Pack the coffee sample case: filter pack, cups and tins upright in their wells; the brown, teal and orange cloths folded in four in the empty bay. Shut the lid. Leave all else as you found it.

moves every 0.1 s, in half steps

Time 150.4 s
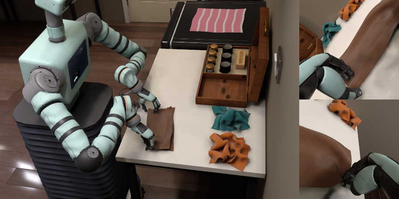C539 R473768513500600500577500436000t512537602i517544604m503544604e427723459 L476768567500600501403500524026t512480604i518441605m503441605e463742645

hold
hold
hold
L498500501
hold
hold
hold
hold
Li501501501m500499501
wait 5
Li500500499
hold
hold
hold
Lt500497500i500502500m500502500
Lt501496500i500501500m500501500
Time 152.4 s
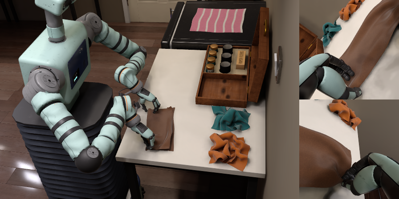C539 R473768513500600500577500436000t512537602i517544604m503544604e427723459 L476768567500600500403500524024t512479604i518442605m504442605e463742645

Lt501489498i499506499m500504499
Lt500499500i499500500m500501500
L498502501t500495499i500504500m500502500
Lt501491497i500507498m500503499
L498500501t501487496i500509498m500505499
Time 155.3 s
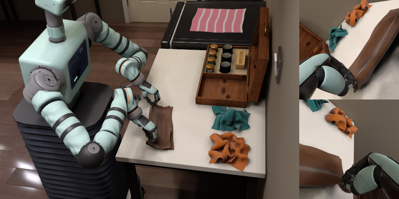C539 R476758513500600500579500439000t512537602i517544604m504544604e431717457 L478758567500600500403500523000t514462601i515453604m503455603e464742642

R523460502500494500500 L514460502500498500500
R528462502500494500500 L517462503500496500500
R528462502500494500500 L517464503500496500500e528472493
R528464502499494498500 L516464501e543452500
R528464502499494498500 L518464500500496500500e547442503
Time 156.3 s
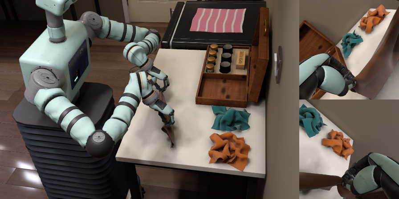C539 R495740513499600500586500449000t512537602i517544604m504544604e439707460 L491740568500600500401500517000t514462601i515453604m503455603e481719642

R539482505500492500500 L524480503500494500500
R540486504501494497500 L524482503500494500500
R540488504501494497500 L526486502500494500500
R541486506499492498500 L526486502499496498500
R541486506499492498500 L526486502499496498500t502479489
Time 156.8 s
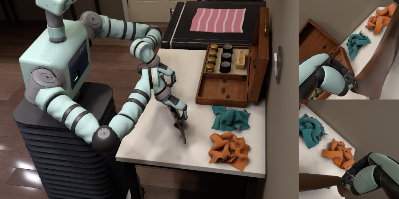C539 R507737514499600500590500456000t512537602i517544604m504544604e443707465 L498736568500600500401500512000t514462601i515453604m503455603e483714642

R541486506501494497500 L523488502500494500500
R540486504502494499500 L523488502500494500500
R539488505500492500500 L524486503499494498500
R537488506499494498500 L523486502i502518492m501506497
R527490504501496497500 L516490501500496500500
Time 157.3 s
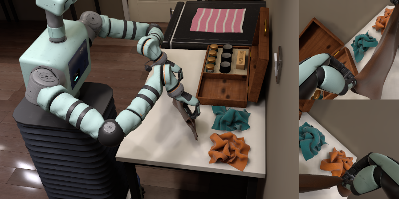C539 R519734516499600500592501461000t511537602i517544604m504544604e448706470 L506734569500600500400500507000t515461602i516452604m503455603e484712642

R516492501499496498500 L509494500
R506494499 L503494501t502479488
hold
hold
hold
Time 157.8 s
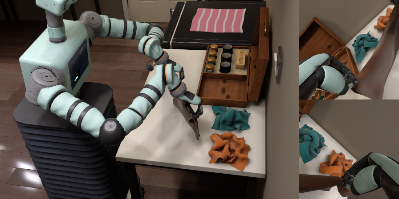C539 R520734516500600500593500462000t511537602i517544604m504544604e448705471 L507733569500600500400500506000t515461602i516452604m504456603e484711642

hold
hold
hold
hold
hold
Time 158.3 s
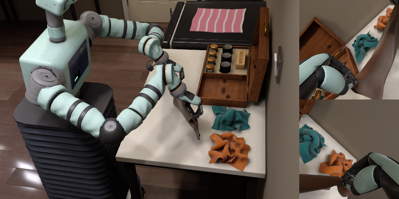C539 R520734516500600500593500462000t511537602i517544604m504544604e448705471 L507733569500600500400500506000t515461602i516452604m504456603e484711642

hold
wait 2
R494504501 L495504498
R490514498 L490514498e493522495
R485524497 L483524497
R479530495 L478532496
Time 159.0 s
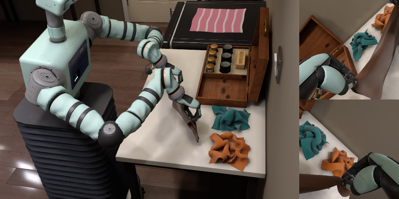C539 R518739515500600500593500462000t511537602i517544604m504544604e447708470 L504738568500600500400500506000t515461602i516452604m504456603e483715642

R472534494 L474536493
R470534493 L470534493
R467534492 L467532492
R466532490 L466532490
R466532490501500502500 L466532490
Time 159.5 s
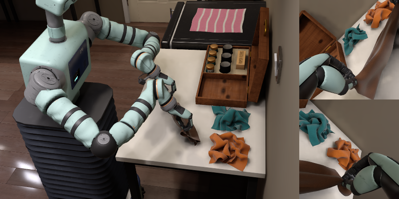C539 R510749513500600500593500462000t511537602i517544604m504544604e441714465 L496748566500600500400500506000t515461602i516452604m504456603e480721640

R467532492 L464532491
R467530492 L464530491
R465530493 L465530493
R465532493 L465530493
R466530490 L464530491
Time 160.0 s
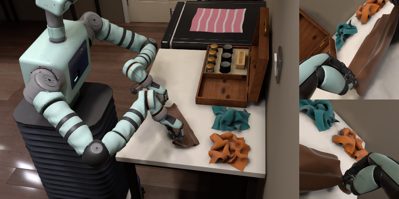C539 R501758511499600500593500462000t511537602i517544604m504544604e433719461 L487758563500600500400500506000t515461602i516452604m504456603e477728637

R464530491 L464530491
R462530492 L464530491
R464528491 L465526493
R467524492 L467524492
R475516495 L474518493
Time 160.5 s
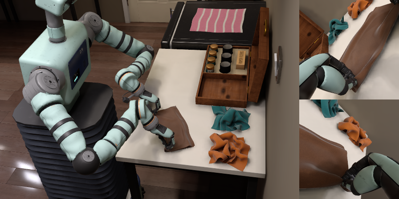C539 R492766508499600500593500462000t511537602i517544604m504544604e425724457 L478766561500600500400500506000t515461602i516452604m504456603e472735634

R482510496 L482510496
R491504500 L491504500
L496500502
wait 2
Lt501482490i500516493m500504498
Lt499494497i501507497m500498500
Lt498510502i502496500m500491502
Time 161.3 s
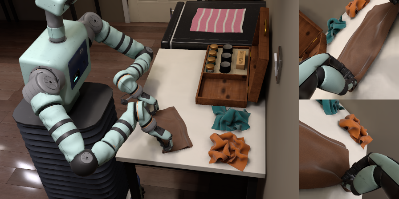C539 R490768508499600500593501462000t511537602i517544604m504544604e424724457 L476768561500600500400500506000t515462602i515452604m503456603e471736634

Lt498515503i502493501m500489503
Lt498516503i501493501m500489502
Lt499510501m500495501
Lt500504500i500498500
Lt500501500
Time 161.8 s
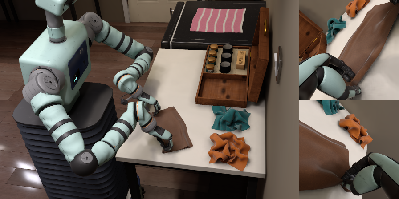C539 R490768508499600500593501462000t511537602i517544604m504544604e424724457 L476768561500600500400500506021t513477604i518444605m504444606e471736634

Lt500499500
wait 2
L498486501500502500500
L499476503500504500500t500501500
L501464502500506500500
L502454499500510500500i500499500m500499500
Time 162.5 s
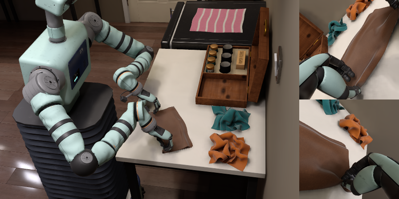C539 R490768508499600500593501462000t511537602i517544604m504544604e424724457 L477763561500600500400500509020t513477605i517444605m504444606e472735634

L508456494500512500500t500501500
L515462486500514500500
L516474483500520500500
L517486480500526500500
L519492477500530500500
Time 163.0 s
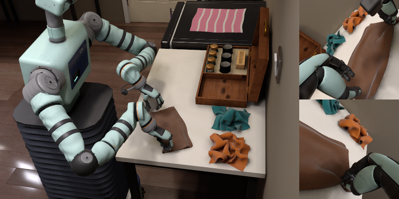C539 R490768508499600500593501462000t511537602i517544604m504544604e424724457 L481755557499600500403499526022t513478605i517443605m503443606e476730633

L524494472499530498500
L527496470499530498500
L529496469498530501500i500499500
L528496468498530501500
L527496468497530499500
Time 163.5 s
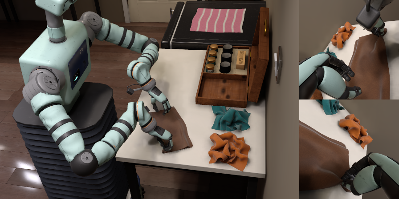C539 R490768508499600500593501462000t511537602i517544604m504544604e424724457 L489755548500600501415499553023t513478605i517443605m503443606e479725633

L527496470497530499500
L527496470500530500500t500501500
L527496470500530500500
L527496468497530499500
L527496468497530499500
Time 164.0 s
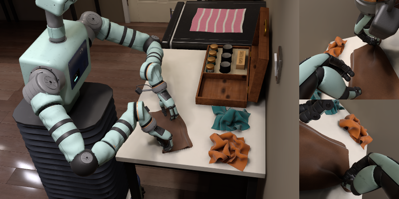C539 R490768508499600500593501462000t511537602i517544604m504544604e424724457 L497754539500600501434500575023t513479604i517443605m503443606e482721630

L527494468497530499500m500499500
L527496470498530501500
L527496470500530500500
L526496471499530498500
L522498473497528499500
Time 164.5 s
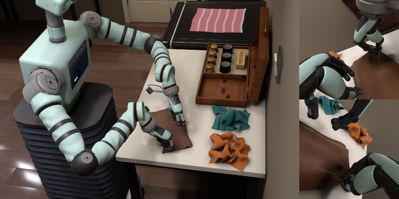C539 R490768508499600500593501462000t511537602i517544604m504544604e424724457 L505754530500600500458500591024t513479604i517443605m503442606e484717624

L519500475498528501500
L518502473500528500500
L520514460499522498500
L521526449499518498500
L516524456499514498500
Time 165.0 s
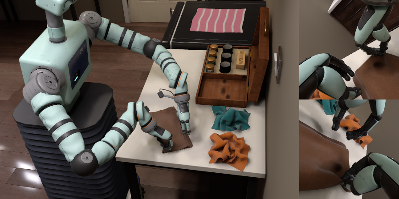C539 R490768508499600500593501462000t511537602i517544604m504544604e424724457 L511758519499600500481500598024t513479604i517443605m503442606e483715611

L508518471499508498500
L503508487499504498500
hold
hold
hold
